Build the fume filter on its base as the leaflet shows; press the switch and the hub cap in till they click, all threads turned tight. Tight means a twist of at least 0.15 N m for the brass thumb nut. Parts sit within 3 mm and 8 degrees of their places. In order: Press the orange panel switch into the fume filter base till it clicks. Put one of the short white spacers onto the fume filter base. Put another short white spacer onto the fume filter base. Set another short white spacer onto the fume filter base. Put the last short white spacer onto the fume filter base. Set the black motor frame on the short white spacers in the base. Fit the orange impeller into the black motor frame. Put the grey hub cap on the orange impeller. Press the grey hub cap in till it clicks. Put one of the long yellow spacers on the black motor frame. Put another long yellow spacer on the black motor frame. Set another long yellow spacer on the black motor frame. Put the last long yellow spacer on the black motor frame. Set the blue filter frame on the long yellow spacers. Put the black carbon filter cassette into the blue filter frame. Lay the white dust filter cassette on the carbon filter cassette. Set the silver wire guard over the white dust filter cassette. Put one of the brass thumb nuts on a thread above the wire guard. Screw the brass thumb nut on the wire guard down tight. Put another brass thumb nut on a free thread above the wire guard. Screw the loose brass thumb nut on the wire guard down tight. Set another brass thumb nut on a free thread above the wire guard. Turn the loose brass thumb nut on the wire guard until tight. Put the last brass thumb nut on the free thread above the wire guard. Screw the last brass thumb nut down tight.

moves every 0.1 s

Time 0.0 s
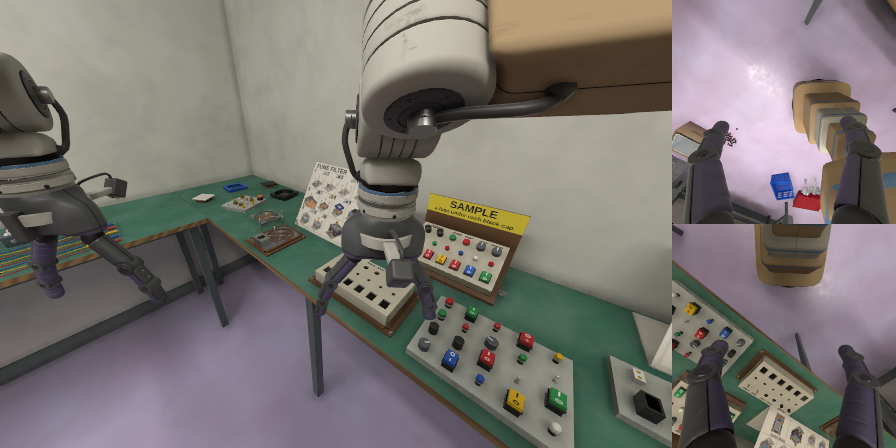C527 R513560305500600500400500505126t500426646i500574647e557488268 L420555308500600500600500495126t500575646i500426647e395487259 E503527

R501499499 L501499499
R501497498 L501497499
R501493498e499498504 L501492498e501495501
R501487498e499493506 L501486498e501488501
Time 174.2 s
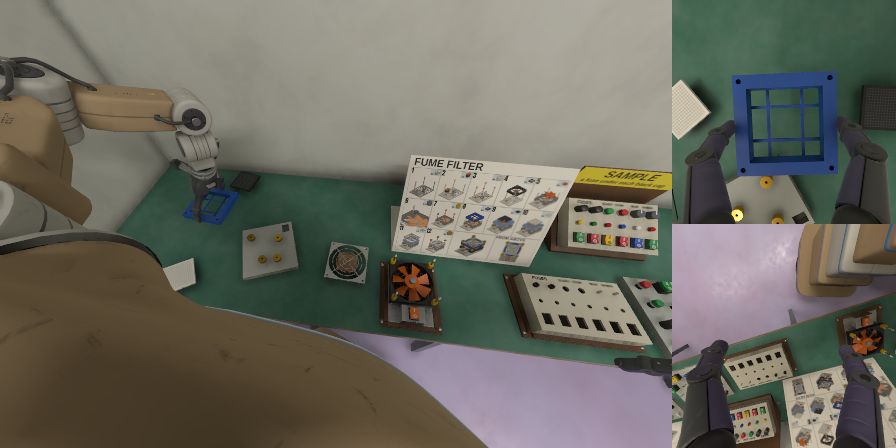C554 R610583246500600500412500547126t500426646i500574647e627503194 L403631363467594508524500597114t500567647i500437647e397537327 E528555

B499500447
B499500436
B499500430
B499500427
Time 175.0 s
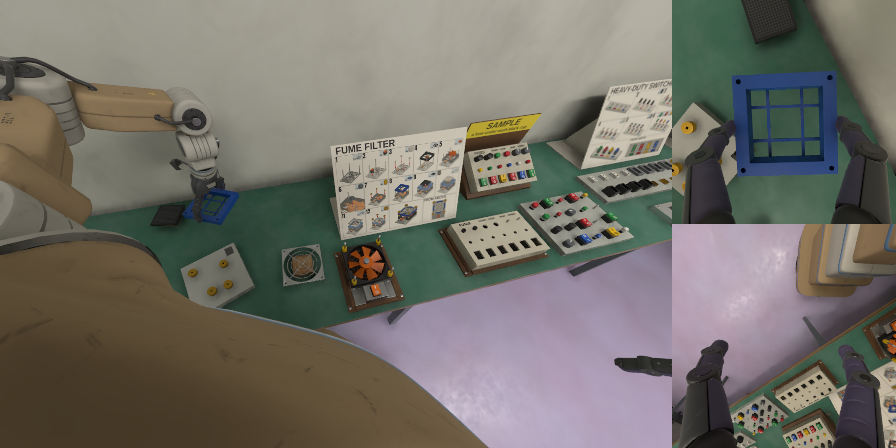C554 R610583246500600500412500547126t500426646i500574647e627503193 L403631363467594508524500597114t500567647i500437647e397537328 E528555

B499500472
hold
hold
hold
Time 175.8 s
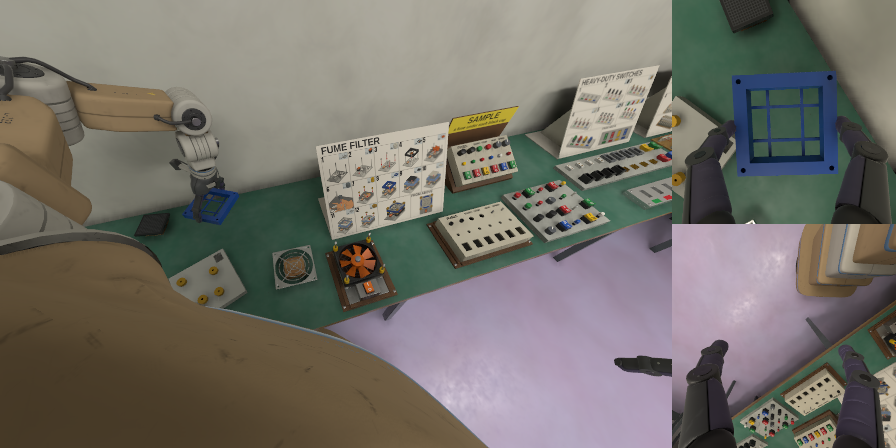C554 R610583246500600500412500547126t500426646i500574647e627503196 L403631363467594508524500597114t500567647i500437647e395537326 E528555

L502488498
L508482496500502500500
Re500500502 L517479493500505500500e504488503
L531481488500508500500e513483508
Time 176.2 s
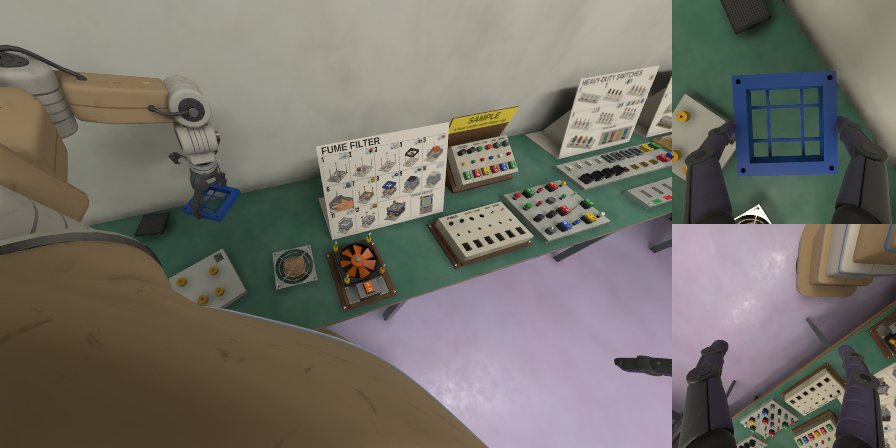C554 R610583246500600500412500547126t500426646i500574647e627503196 L408624362467594510528500596114t500567647i500437647e395535326 E528555

L543485483500511500500e523480514
L554491479500514500500e534479519
L559496477500516500500e545485522
L564498475499517500500e556486523
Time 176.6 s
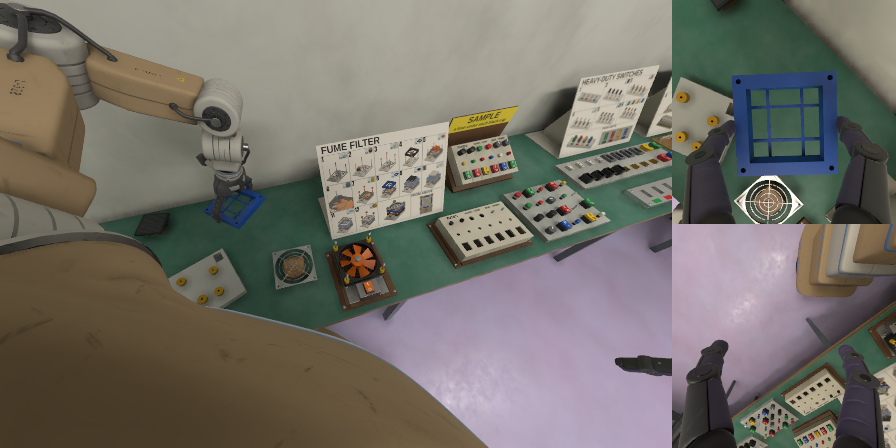C554 R610583246500600500412500547126t500426646i500574647e627503196 L430621354470594517547499588114t500567647i500437647e407527333 E528555

L564499475499517500500e561489520
L565500475499517500500e567490515
L563500475499517499500e568491508
L562500475500517499500e568494502
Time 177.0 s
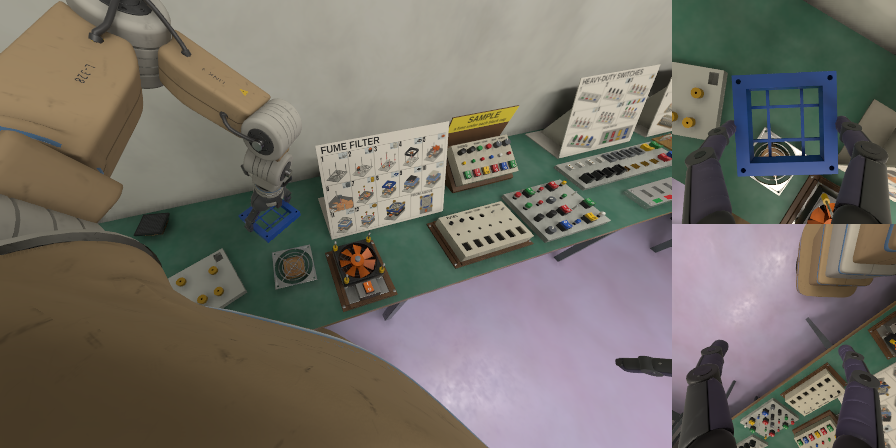C554 R609583245500600500412500547126t500426646i500574647e627503196 L457622344474594523567500574114t500567647i500437647e434522339 E528555

L562500476500517499500e567497496
L562501476499516499500e566496489
L564500476499517499500e564496483
L563500476500517500500e558500480
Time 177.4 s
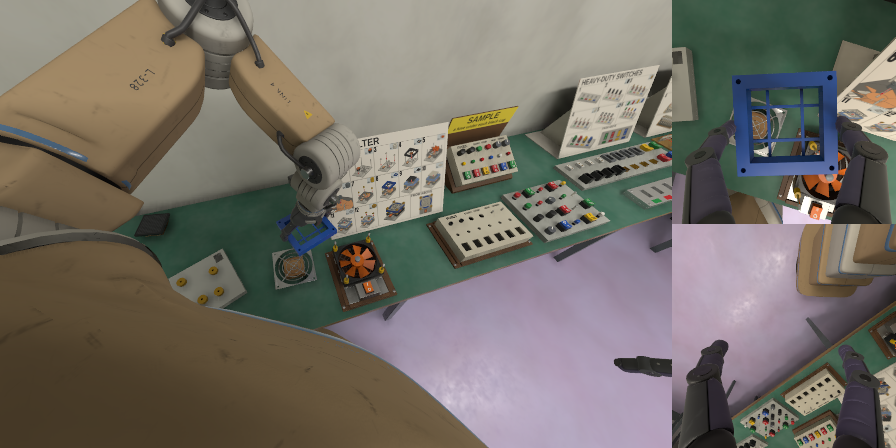C554 R609583245500600500412500547126t500426646i500574647e627503196 L483622334480594528583500556114t500567647i500437647e461520335 E528555

L561499476500517500500e551503478
L556500478500515499500e543505478
L552502480500514499500e538505477
L543504484500512499500
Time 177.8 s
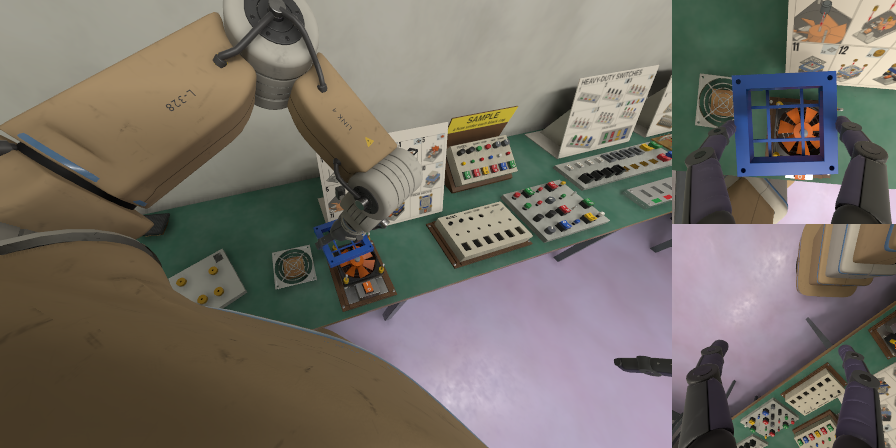C554 R609583246500600500412500547126t500426646i500574647e626503196 L504623327486594532592501539114t500567647i500437647e480522325 E528555

L533507487500510499500
L522509491500507499500
L513510495500504499500
L506509498500502499500
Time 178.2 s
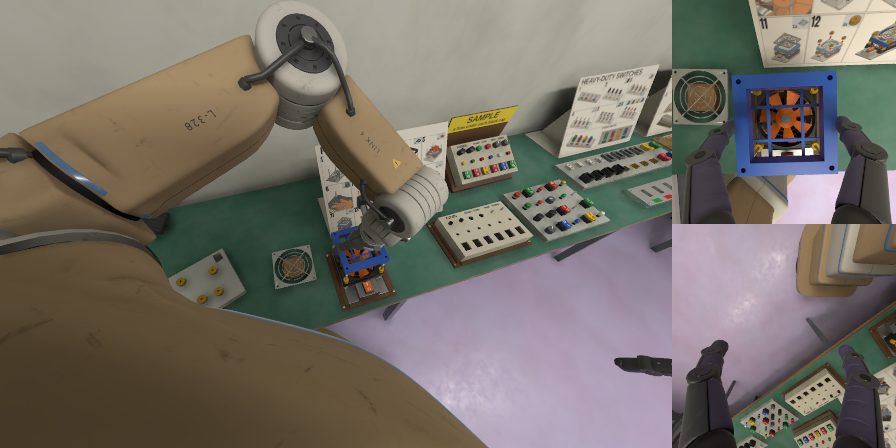C554 R609583246500600500412500547126t500426646i500574647e626503196 L515628323490594533596500529114t500567647i500437647e488526320 E528555

L501507499
hold
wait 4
L498499500
hold
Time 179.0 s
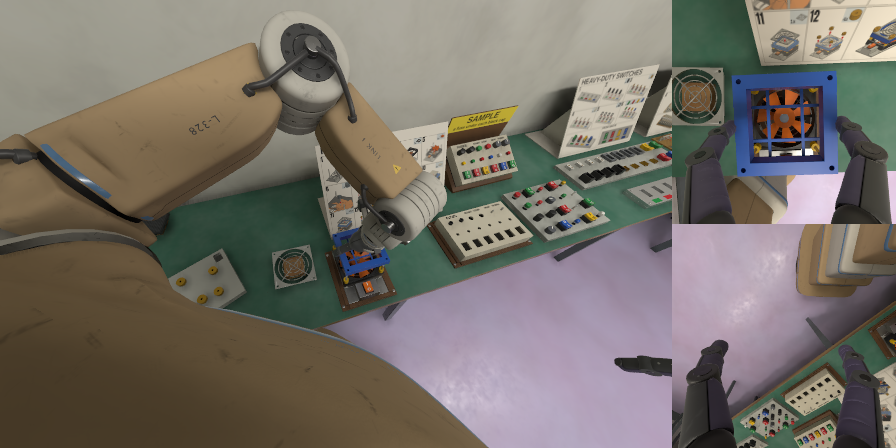C554 R609583246500600500412500547126t500426646i500574647e626503196 L515629323490594533596500529114t500567647i500437647e488527320 E528555

hold
L498498500
hold
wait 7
L498500499
